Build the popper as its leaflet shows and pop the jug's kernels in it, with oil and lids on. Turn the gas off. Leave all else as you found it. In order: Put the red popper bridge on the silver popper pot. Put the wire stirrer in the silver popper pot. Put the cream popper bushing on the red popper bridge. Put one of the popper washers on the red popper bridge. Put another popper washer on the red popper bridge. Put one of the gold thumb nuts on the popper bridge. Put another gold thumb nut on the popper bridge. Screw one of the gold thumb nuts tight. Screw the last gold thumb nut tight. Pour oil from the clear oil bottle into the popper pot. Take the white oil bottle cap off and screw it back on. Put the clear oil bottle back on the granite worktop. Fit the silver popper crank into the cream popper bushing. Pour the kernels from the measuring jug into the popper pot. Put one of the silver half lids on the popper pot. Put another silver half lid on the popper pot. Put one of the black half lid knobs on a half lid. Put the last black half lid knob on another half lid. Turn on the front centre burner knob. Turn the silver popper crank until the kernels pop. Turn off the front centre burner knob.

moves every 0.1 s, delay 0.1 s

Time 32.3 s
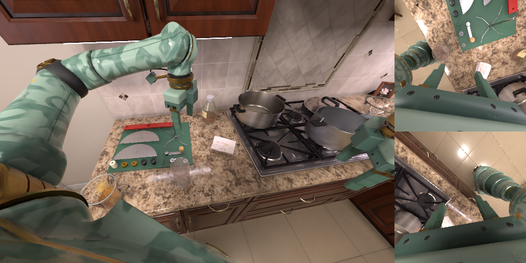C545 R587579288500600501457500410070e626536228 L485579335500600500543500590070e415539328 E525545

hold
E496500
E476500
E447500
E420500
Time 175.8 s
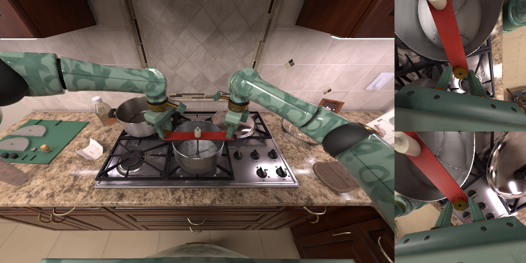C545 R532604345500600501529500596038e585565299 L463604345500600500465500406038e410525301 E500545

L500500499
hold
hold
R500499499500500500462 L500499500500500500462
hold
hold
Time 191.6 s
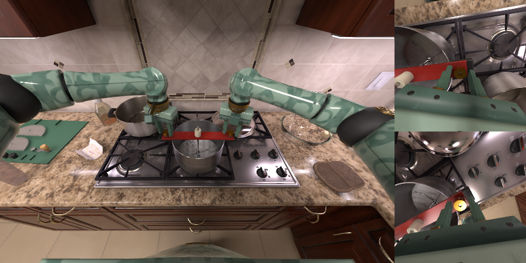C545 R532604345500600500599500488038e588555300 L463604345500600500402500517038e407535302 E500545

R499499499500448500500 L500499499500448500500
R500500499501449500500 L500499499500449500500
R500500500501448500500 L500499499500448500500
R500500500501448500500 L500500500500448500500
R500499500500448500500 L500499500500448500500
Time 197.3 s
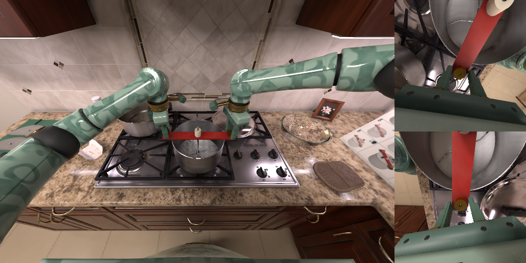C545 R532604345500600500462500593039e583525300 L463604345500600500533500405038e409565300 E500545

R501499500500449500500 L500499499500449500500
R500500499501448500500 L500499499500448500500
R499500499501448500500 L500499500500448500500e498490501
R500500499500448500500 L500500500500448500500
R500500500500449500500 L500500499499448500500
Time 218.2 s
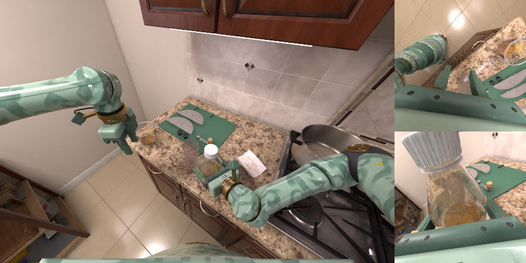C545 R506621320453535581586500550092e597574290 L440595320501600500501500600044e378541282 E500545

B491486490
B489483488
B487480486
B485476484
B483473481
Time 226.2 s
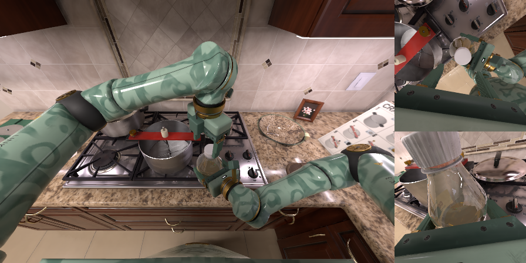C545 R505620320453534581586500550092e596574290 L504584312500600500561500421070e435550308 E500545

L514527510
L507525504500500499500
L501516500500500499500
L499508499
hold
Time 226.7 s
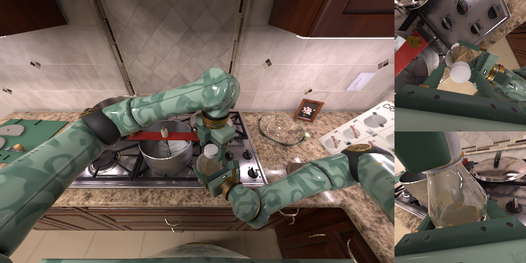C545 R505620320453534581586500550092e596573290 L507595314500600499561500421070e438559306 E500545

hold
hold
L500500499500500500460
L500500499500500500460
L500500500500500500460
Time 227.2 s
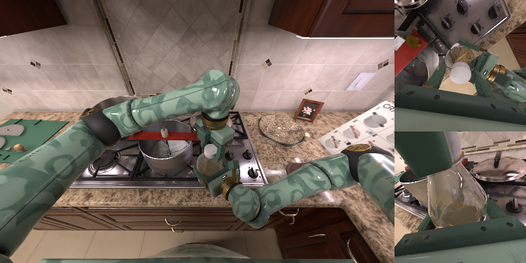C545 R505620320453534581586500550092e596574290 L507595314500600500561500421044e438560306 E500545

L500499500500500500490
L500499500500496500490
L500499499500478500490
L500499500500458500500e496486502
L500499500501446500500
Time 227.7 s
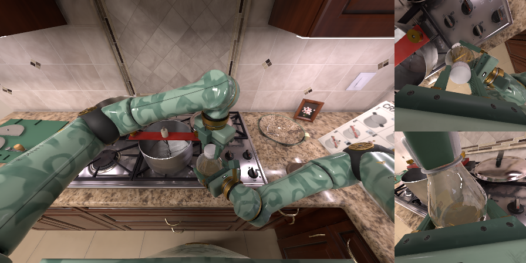C545 R505620320450535580585500553092e597572290 L507595314500600499581499442043e437557307 E500545

L499499500501444501500
L499499499500446501500e496481502
L499499500500447500500
L500499500500448501500
L500499500500447501500
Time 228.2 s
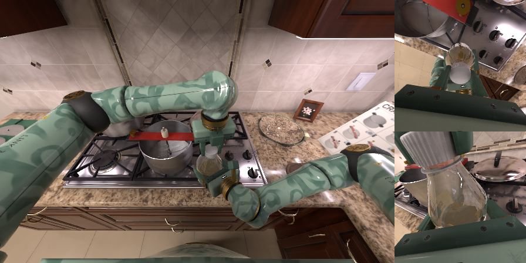C545 R505621320453535581586500550092e596574290 L507596315501600499593500537043e435546308 E500545

L499499499500447501500
L499499499500447501500
L499499499500447501500e501481499
L499499499500447501500
L499499499500447501500
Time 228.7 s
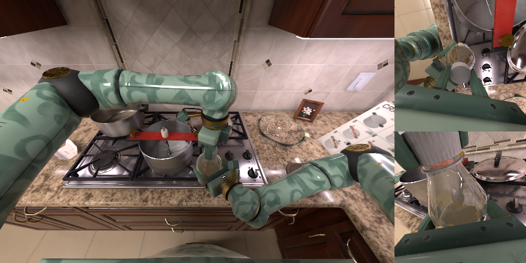C545 R505620320453535581586500551092e596574290 L507595314501600500521500598043e435535307 E500545

L499499500499447501500
L499499499499448501500
L499499499500448501500
L499499499500447501500
L499499499499447501500
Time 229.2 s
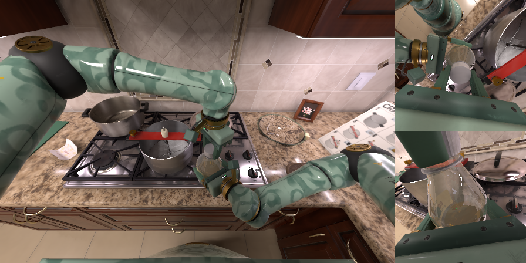C545 R505620320453535581586499551092e596573290 L507595315501600500430500572043e437523305 E500545

L499499499499447501500
L499500499499448501500
L499500499500448501500
L499499499500447501500
L500499499500447501500
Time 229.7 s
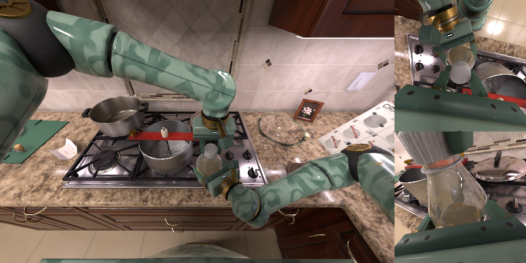C545 R505620320453535581586500550092e596573290 L507595315500600500402500482043e442512301 E500545

L500499499500447500500
L500499499500447500500
L499500499500451500500
L499500499500470500500
L500498499500489500500
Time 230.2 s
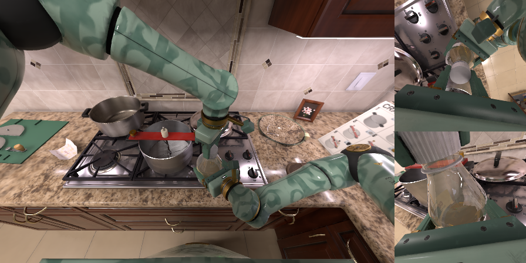C545 R505620320453535581586500550092e596574290 L507594314500600500449500414043e447503295 E500545

L499493500
L500487500
L500483499
L500483499
L500483499
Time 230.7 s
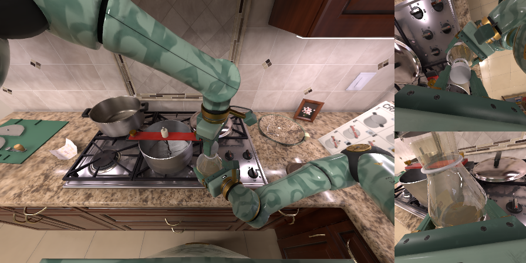C545 R505620320453534581586500550092e596574290 L507588315500600500450500413043e446500293 E500545

L500485499
L500490500
hold
hold
hold
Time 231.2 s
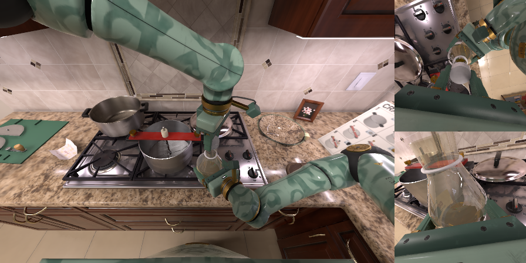C545 R505620320453534581586500550092e596574290 L507584315500600500450500414043e445498292 E500545

hold
hold
L500500500
hold
hold
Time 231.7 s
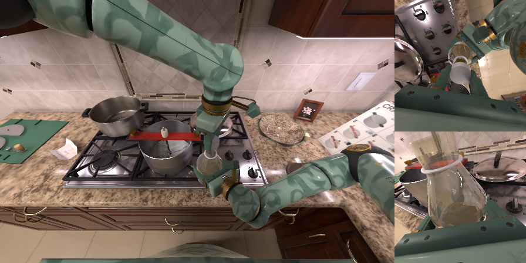C545 R505620320453534581586500550092e596574290 L507584315500600500450500414043e446498292 E500545

hold
L476493499
R500496500 L452487500
R498478505501503496500 L440487500
R498458510503507493500 L439491500
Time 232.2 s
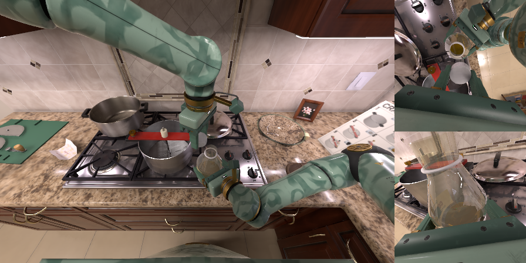C545 R505617321455535582587498549092e596572291 L492580315501600500450501414043e430494290 E500545

R499448512503508491500e489486512 L440495500
R499447513503508491500e486485514 L440499500
R497448513504508490500e481486515 L440500501
R495450513505507489500e477486516 L439500501e446513483
R491458512505505486500 L440500501e445521482
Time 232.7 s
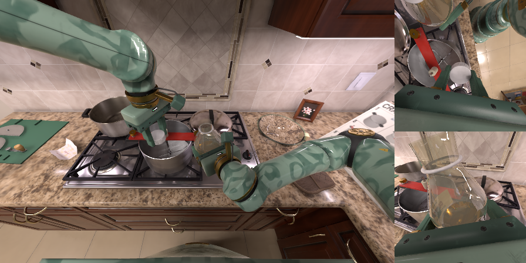C545 R504591328473537589591479536092e588565298 L460579316501600500450501414043e402497282 E500545

R489468511505503484500 L440501501e445529480
R488476511505501482500 L440501501e448531476
R487480510505500482500 L440501501e453533473
R488484509505500482500 L440501500e458536472
R489488508504500482500 L444501500e466533473
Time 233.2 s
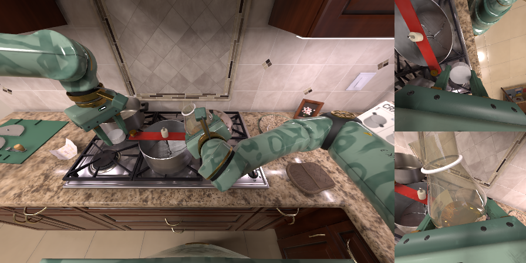C545 R498578334487535593580448531092e574558304 L428580317501600500450500413043e375514269 E500545

R490492508504500482500 L464500500e482518483
R491496507505500482500 L487500500
R494498507505500482500
R494500506504500482500
R493501505504500483500
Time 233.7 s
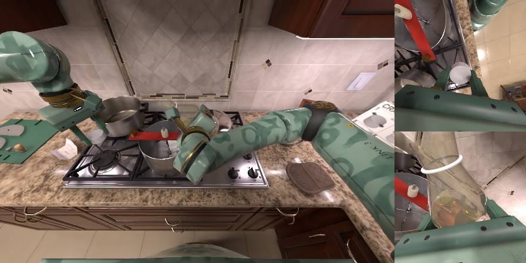C545 R494577338499530595558422526092e562554307 L419580317500600500450500413043e370518264 E500545

R493502504504500483500
R494504503504500482500
R496506503504500482500
R498507502504500482500
R498507501504499482500
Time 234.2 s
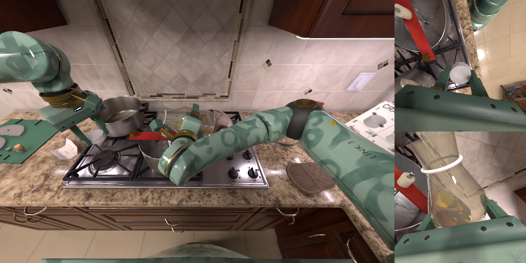C545 R491580340508522597529406519092e554554307 L419580317500600500450500413043e370518264 E500545

R499506500504499482500
R500504499504500483500
R500503499503500488500
R500501499502500494500
R500500499501500496500
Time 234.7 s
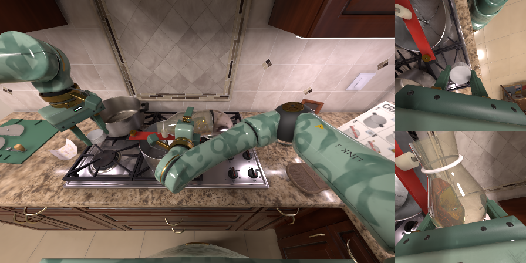C545 R491582340512514598504401513092e551555307 L419580317500600500450500413043e370518264 E500545

R500500499501500497500
R500500500501500497500
R500500500501500497500
hold
R500499499500500499500
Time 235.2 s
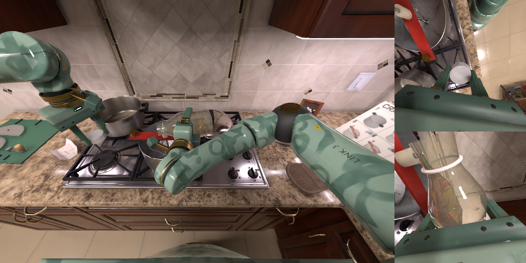C545 R491583340512512599499401512092e550556306 L419580317500600500450500413043e370518264 E500545

hold
hold
hold
hold
hold
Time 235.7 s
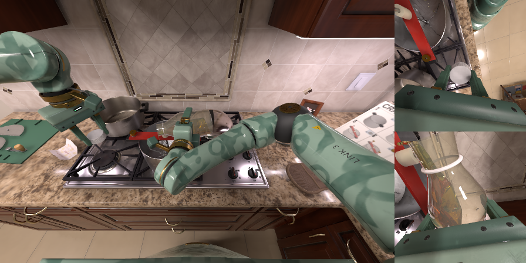C545 R490583340512512598498401512092e550556306 L419580317500600500450500413043e370518264 E500545

hold
hold
hold
hold
hold
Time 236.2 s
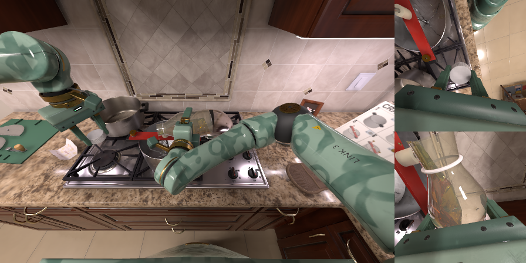C545 R490582340512512598498401512092e550556306 L419580317500600500450500413043e370518264 E500545

R500499499501500498500
R500498499501500496500
hold
hold
hold
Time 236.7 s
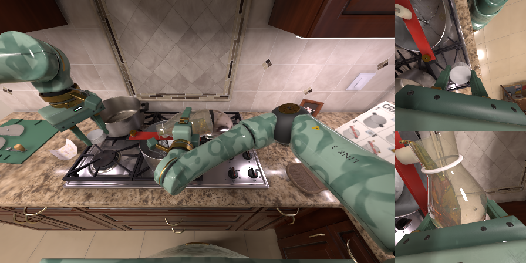C545 R490582340513511599495401512092e549556306 L419580317500600500450500413043e370518264 E500545

hold
hold
hold
hold
hold
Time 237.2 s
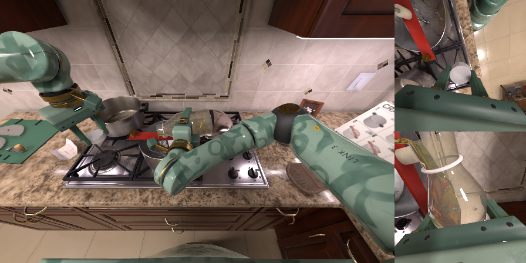C545 R490582340513511599495401512092e549556306 L419580317500600500450500413043e370518264 E500545

hold
hold
hold
hold
hold
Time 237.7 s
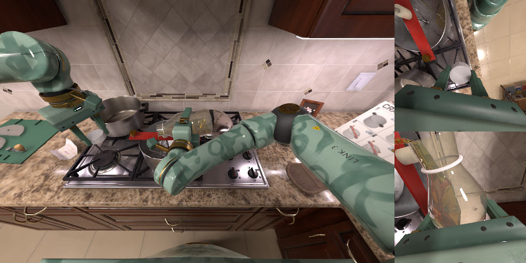C545 R490582340513511599495401512092e549556306 L419580317500600500450500413043e370518264 E500545

R500499499501500499500
hold
hold
R501498500
R501498500500500499500
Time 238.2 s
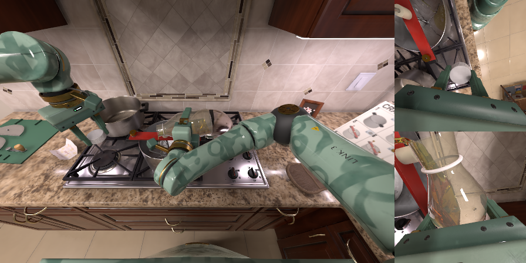C545 R490582340513510599494401511092e549556306 L419580317500600500450500413043e370518264 E500545

hold
hold
hold
hold
R500499499500500499500
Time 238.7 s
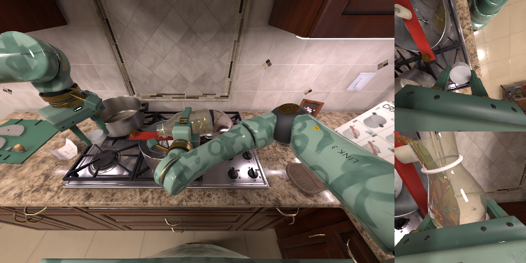C545 R491582340513510599493401511092e549556306 L419580317500600500450500413043e370518264 E500545

hold
R500498499
hold
hold
R500499499501500499500
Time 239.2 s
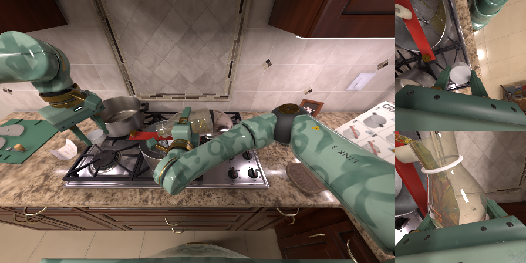C545 R490582340513510599492401511092e549556306 L419580317500600500450500413043e370518264 E500545

R500499500500500500500
R500498500498500507500
R501497499497500514500
R501497499496500517500
R501496499496500518500
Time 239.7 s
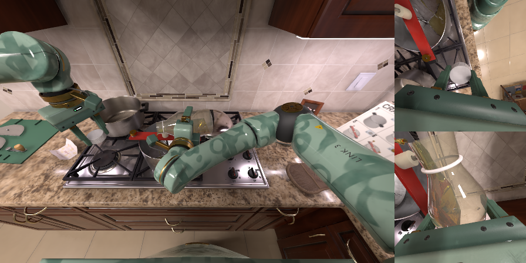C545 R491581340511516598509401515092e551555307 L419580317500600500450500413043e370518264 E500545

R501494499496500518500
R502493499496500518500
R503492498496500517500
R504492497496500517500
R505493496496500517500
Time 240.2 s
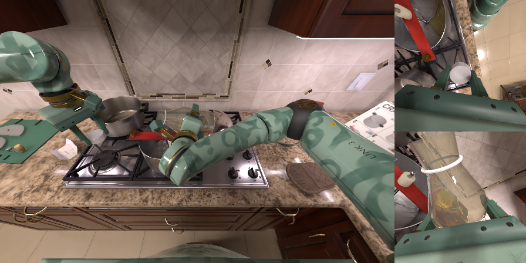C545 R492578340504526596540411522092e558554307 L419580317500600500450500413043e370518264 E500545

R506495494497500518500
R507496493497500518500
R507496493496500517500 L504499500
R508498493496500517500 L524499501
R509500493496501518500 L545500502
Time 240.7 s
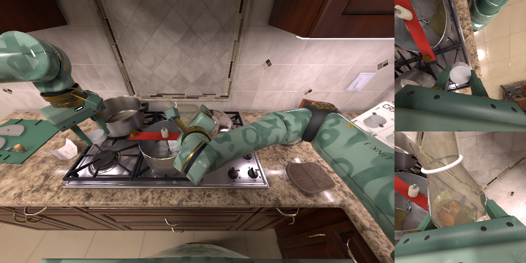C545 R495576336494532594567431528092e567556306 L423580317500600500450500413043e373517267 E500545

R511504492496500518500 L557501502
R511507491496500517500 L559501502
R511511490496500517500 L558500502
R511513490496500518500 L557500502
R513517490496500518500 L557500503
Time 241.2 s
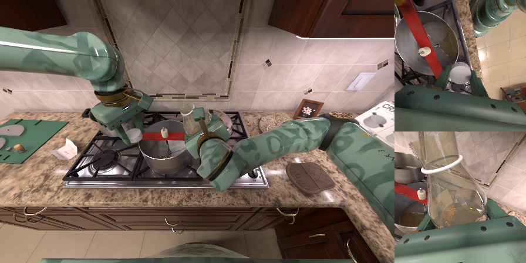C545 R501581332483536592586460532092e579561302 L453581319499600500450499413043e393508284 E500545

R513521489496499517500e527509488 L558501503
R510532487495497516500 L559501502
R507541485495495514500 L557502502
R505547485496493512500 L553504502
R503550486497492509500 L548507501
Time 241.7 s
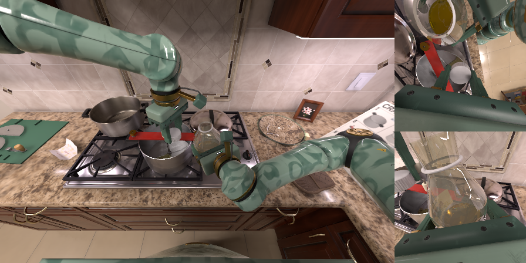C545 R505600325466535587591488540092e592569294 L483582320499600499450499413043e419505295 E500545

R502550486497492508500e514511488 L544508500
R502548487497492508500 L540509500
R501531491498495505500 L525508500
R501515496499498501500 L509506499
R499505500
